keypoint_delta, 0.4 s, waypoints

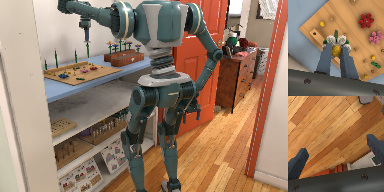R 354 781 1565, 0 100 1, -89 0 -45, 110. L -386 222 1665, 0 100 0, 7 0 -100, 17. Base. Camera 1283, 0 36 93, 100 -1 0

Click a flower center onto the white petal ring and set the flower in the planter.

R500500500 L643482567493501519511500484 B500500500
